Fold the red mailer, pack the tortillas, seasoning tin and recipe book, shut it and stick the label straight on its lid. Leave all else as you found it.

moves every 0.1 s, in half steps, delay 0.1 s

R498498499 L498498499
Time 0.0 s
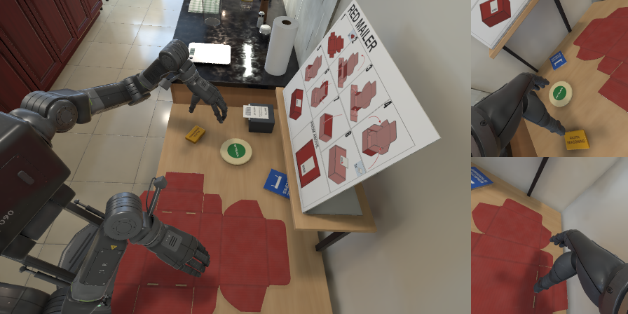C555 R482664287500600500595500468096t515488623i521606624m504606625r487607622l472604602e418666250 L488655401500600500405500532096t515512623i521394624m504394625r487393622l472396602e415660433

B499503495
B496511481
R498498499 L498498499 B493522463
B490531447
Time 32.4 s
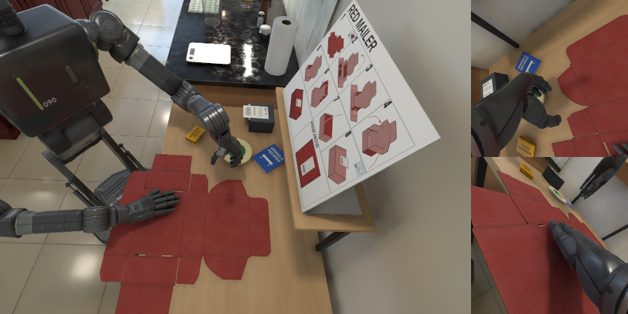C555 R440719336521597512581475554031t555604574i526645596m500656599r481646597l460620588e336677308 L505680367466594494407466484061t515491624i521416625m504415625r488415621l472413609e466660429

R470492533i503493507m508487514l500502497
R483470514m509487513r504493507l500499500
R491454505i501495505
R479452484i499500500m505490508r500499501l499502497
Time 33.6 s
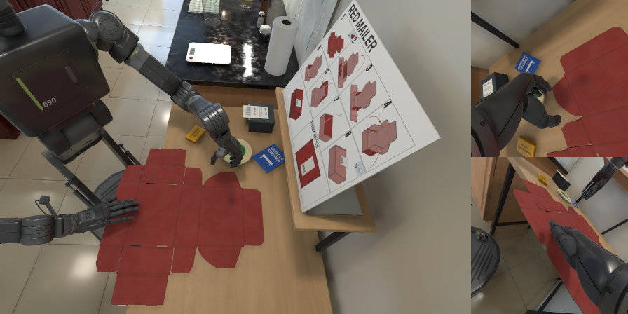C555 R406712322515598510580482557026t555604574i526638603m505652603r482645597l460621588e306659297 L505680367466594494407466484061t515491624i521416625m504415625r488415621l472413609e466660429

hold
hold
R499498502i500503496
Ri500499500
R497506492 L510500498
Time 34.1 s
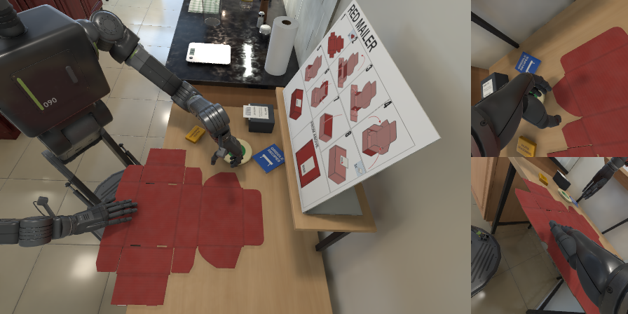C555 R406712322515598510580482557028t555604574i527641600m505653602r482645597l460621588e305658297 L505680367466594494407466484061t515491624i521416625m504415625r488415621l472413609e466660429

R495520476499500502500i500503496 L526500492
R495524472 L546504486
R497520483 L565508481
R500514496 L565526481
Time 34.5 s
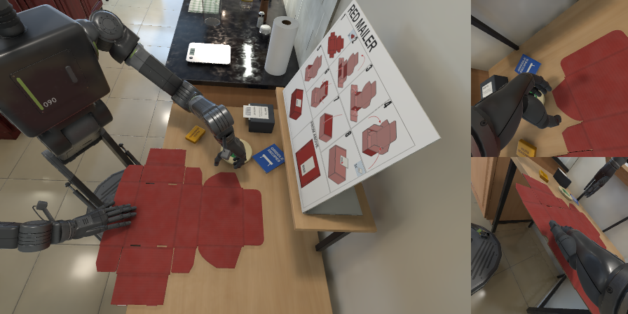C555 R405715318514599510580483557027t555604574i526640602m505653602r482645597l460621588e305658296 L509681365466594494407466484061t515491624i521416625m504415625r488415621l472413609e468658428

R499514502i500503496 L548552486
R499514502i500503496 L525566494
R499514502i500503495m499500501 L511562500
Ri501503495 L505542502
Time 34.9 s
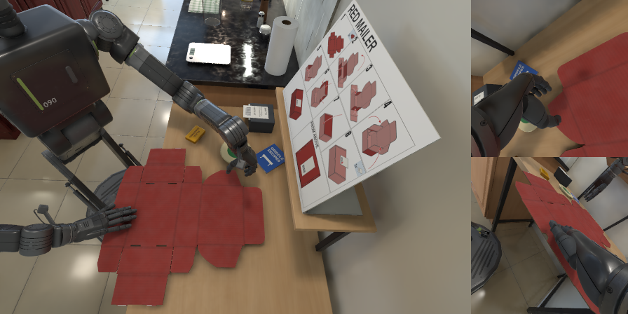C555 R405718317514598510580482557029t555604574i526641600m505654601r482645597l460621588e305659297 L519689363466594494408465484061t515491624i521416625m504415625r488415621l472413609e469656424

R499504502i500499500m499498502r500500501
Rm500499501r500499501
Rr501499501l500499500
Ri501505494m500498503r501500500
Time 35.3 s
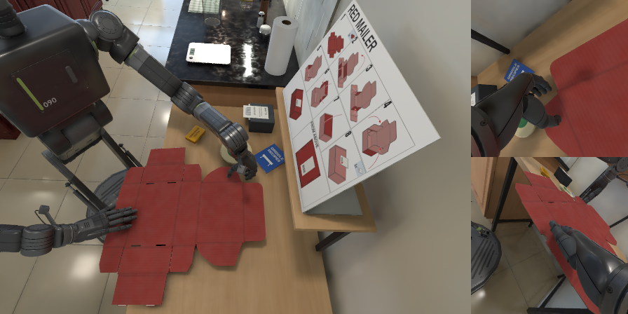C555 R405719317515598510580482557028t555604574i526639602m504655600r482645597l460621588e305659297 L520695363466594494407466484061t515491624i521416625m504415625r488415621l472413609e467658424

R500500500i501505493l500502497 L499500502
Ri501505492m500499502 L489512500
Ri500500499m500497503r500499501 L474530499
L454534499
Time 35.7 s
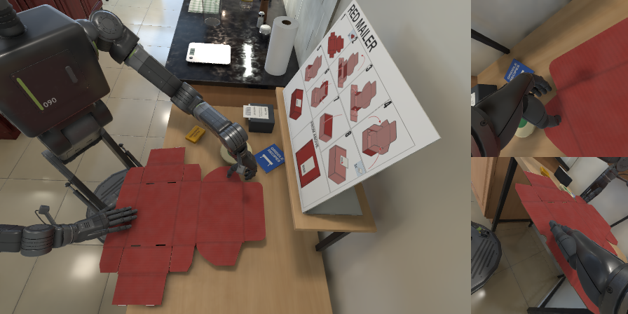C555 R405719317515598510580482557029t555604574i527642600m504655600r483645597l461620589e305659297 L519695363466594494407466484061t515491624i521416625m504415625r488415621l472413609e467658424

Rm500497503 L440520501
R499492502i500504495m500498501 L447506500
R499480502m500497502 L471500500
R500470500m499499499
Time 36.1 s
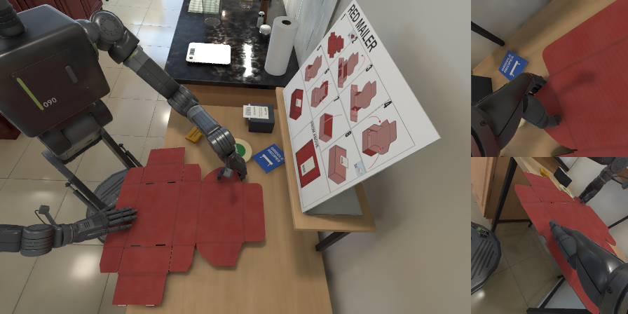C555 R405719317515598510580482557027t555604574i526639603m505653603r483644598l461620589e305659297 L511700362467594494407466484061t515491624i521415625m504415625r488415621l472413609e462664427

R503464499m499501497 Li500502500
R517468501m500504495
R539478507 Li501502500
R568486511502502501500
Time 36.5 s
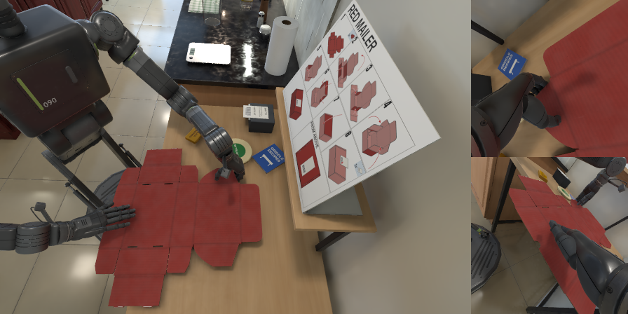C555 R406713317514599510580483557026t555604574i526641601m504649607r483644598l461620588e305657295 L509700362466594494407466484061t515491624i521415625m504415625r488415621l472413609e462664427

R594488512
R606490513
R610496514m500504496
R586518515 Li499500500
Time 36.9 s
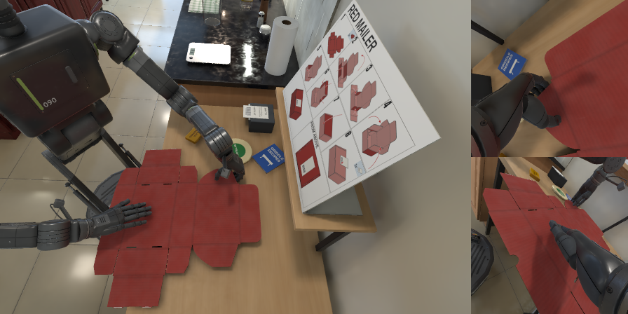C555 R422711319514599510581483556026t555604574i526641601m504650607r483644598l461620588e321666296 L509700362466594494407466484060t515491624i522416625m504415625r488415621l472413609e462664427

R550544511 Li499499500
R518558508498500499500m500504495
R506554507m500501498
R504542506m499500500 L493476501
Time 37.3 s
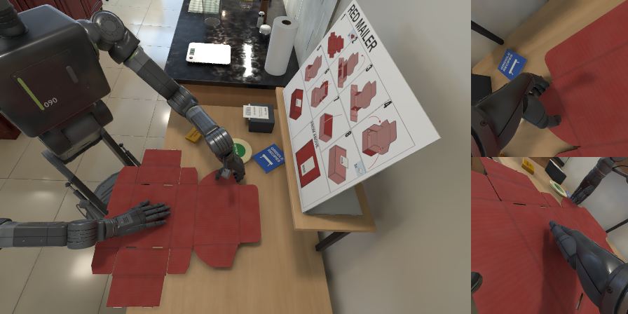C555 R435717322514598511581482556029t555604574i526642599m505655601r483645598l461620588e333671300 L509700362466594494407466484061t515491624i521415625m504415625r488415621l472413609e462664427

R509534509 L487446501
R516526509i500496504m499497503 L473416501500502500500i500503500e515484500
R517522510i500496504m499497503r499497504l499502497 L455402502499508497500i501504501
R513522506i500496504l499502496 L440398501501514494500i501505501e541458525
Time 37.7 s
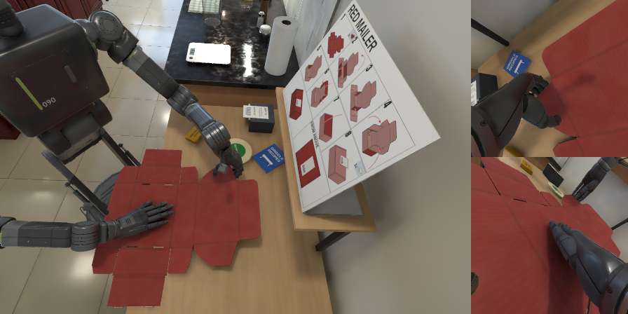C555 R437720323520597513580477556033t555604574i527646595m505658597r483647595l461621588e334673302 L506691362467594494407466484062t515491624i521412625m504415625r488415621l472413609e463663427

R505522504i499496504m499496504r499496504 L428406500501518494500i501506501r500501500e571422547
Ri499497501m499495505r499497504l499503495 L417416504501520494500i500508500e585394556
Ri499495503m499495505r499496504l500502497 L405430506502520496500i500508500e569394542
Ri499496502m499495504r499495505 L394438507502522495500e554400522
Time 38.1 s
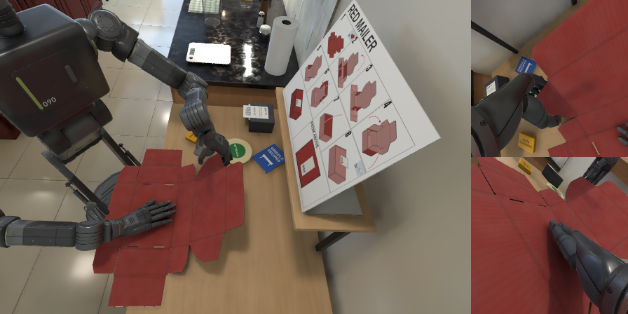C555 R439720323520597513579476556032t555604574i527646595m505657598r482647595l460621588e336673303 L493672363472596497404472494061t515491624i521414626m504415625r488415621l472413609e474650435

Ri500497501m499494505r499496505 L386450505501522494500e538414504
Ri500497502m499492508r499494507 L380468507501522494500e527428488
Ri500497503m500491509 L377482506500524496500i500503500e519440473
Ri500496505m500491511r498493509l500502497 L377496506500524496500e514448460
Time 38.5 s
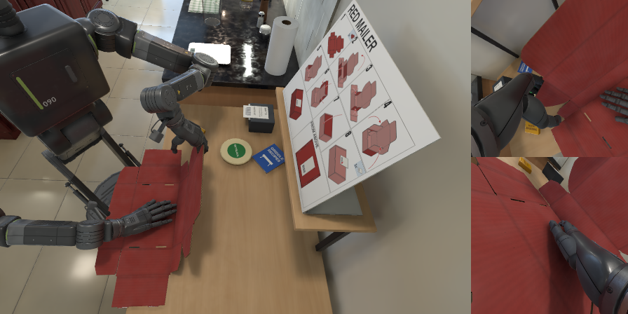C555 R440720324520597512580477556032t555604574i527645591m504657595r484649592l460621587e336673303 L471662364477597501403477507060t515491624i521417626m504415625r488415621l472413609e483633436

Ri500496505r497492510 L377512506499524497500e506454448
Ri500496506m501490512r496490510l499502496 L383528506500522500500i500502500e499458438
Ri501496506r495489511l499502496 L385542507501524503500e492458426
Ri501496506m502490512 L395550505501522503500e489464423
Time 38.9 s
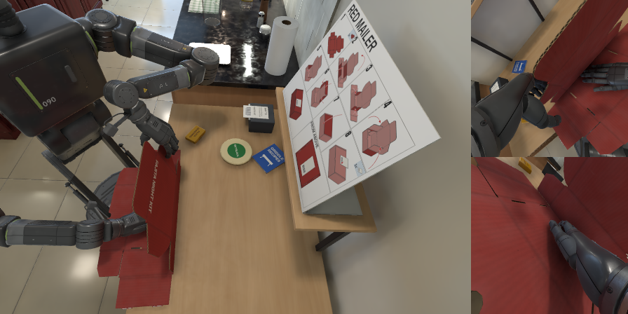C555 R439720324520597512580477556032t555604574i526645593m503657597r485647595l461621587e336673303 L447664366481598504404481522060t515491624i521417626m504415625r488415621l472413609e484623427

Ri501496506m502490512r494491509l500502497 L412552504501520503500e485474427
Rr493491508 L441540504501516503500t500501500i500501500r500499500l500499500e487474446
Ri502495506m502492509 L480516504i500501500e494468475
Ri502495506m502491510r492492508 L512490503500502500500t500502500i499500500m500498500r500497500e505458502
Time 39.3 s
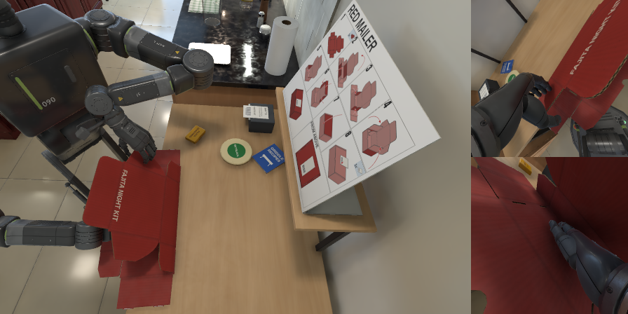C555 R439719324521597512579476556030t555604574i526644595m503654600r485644598l461622587e336673303 L429673367482598507408480535061t515491624i521415626m504415625r488415621l472413609e482617412

Ri502495506m503490510r491493507 L532476501498500499500t500502500l500498500e513444524
Ri502495506 L541472501t500503500i500498500m500496500r500497500l500497499e510442531
Rm503490511r491492507 L546474501499500497500t500503500r500498500
Rm503491510r490492507 L546476501t500504500i501496500m500496500r500497500l500497499
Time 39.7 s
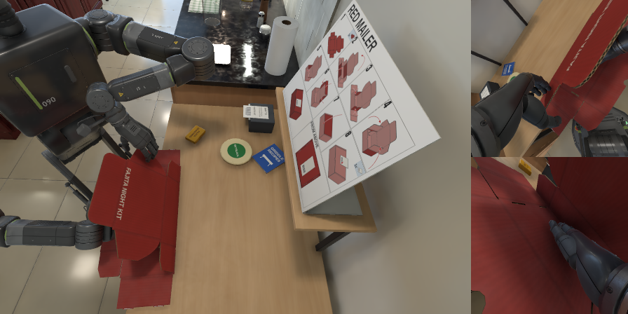C555 R440719324521597512579476556030t555604574i526644597m503654601r485644598l461621587e336673303 L432670367483598506409481536065t515493624i520413625m504413625r488412621l472410609e483607415

Rm503490511 L546476501499500497500
Rm504490511 L548478502499500497500t500504500i501496500m500497500r500496500l500494498
Rm504489512r491492507 L550480501499500497500i501497500l500497499
Ri502495505 L550482501499500497500t500503500i501496500m500497500r500496500l500497499
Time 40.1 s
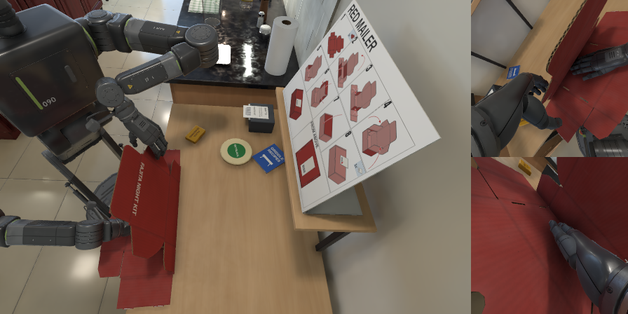C555 R440719324521597513579475556030t555604574i526644597m503655600r483644598l461621587e336673303 L441666368485599506408483536073t515497624i521409625m504409625r488409622l472407608e486602423

Rm504489511 L550484501497500497500t500502500i500497500
Rm504488512 L550488501t500503500i500496500m500496500r500497500l500497499
R494526499494500519500r494493507 L552492502499500497500
Rr495493507 L555494501500500496500t500504500i500497500m500496500r500497500l500497499
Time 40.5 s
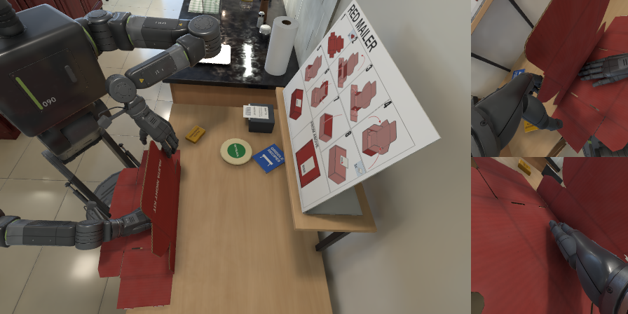C555 R440719324521597513579475556030t555604574i527643597m504654601r480643598l461622587e336673303 L450662368487599505408486536081t515500624i521403625m504406625r488405622l472404607e487600432

Rr496494507 L555498501i500498500m500498500e502492538
R492514499i501496505r496495506 L555502501497500497500t500503500i500498500m500497500r500496500l500497499e499492537
R490490498r497495505 L555506501497500497500i499500500e501500538
R489460495493494516500m503488512r498491509 L557510506498500495500t500503500i500499500m500497500r500497500l500498499
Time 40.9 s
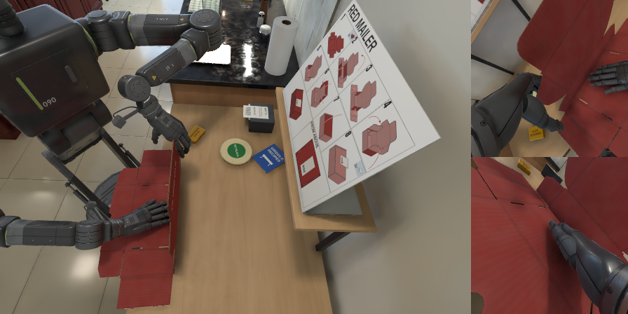C555 R440719324521597513580476555030t555604574i528643597m505654601r479644599l461622587e336673303 L459662368489599505408488536088t515504624i521400625m504403625r487403622l472402606e487599440

R493434490492486514500i500497503r498497503 L560518514500500496500r500498500
R501424487491476511500i499502497m501491508r498501498 L550518531498500495500t500503500i500498500m500497500r500497500l500496498
R512438488491466509500i499504495m498504496r504508492 L529516557
R518462489492460507500m497508493r506507492 L509516572t501503499i500498500m500496500r500497500l500497498
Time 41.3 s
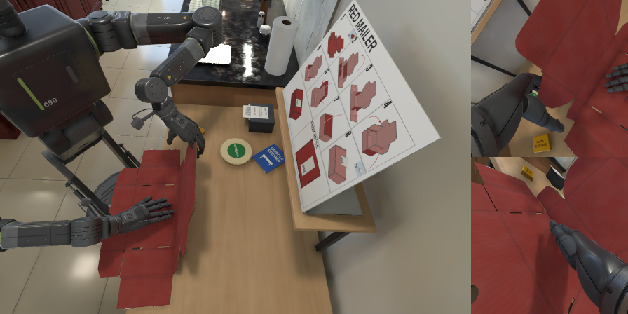C555 R439708322513599510576484563022t555604574i528639602m508642613r476637606l461622587e339669297 L472665371492600503407491537094t515508624i521398625m504399625r487399622l472400604e487601449

R522474490493458506500m497509492 L499524574
R522480490493458506500m498507493 L498542563499500497500e484522561
R522482490493458506500 L499560541500500496500t500501500r500499500e492526538
R522486490493458506500m500503496 L497572521498500495500e497534512
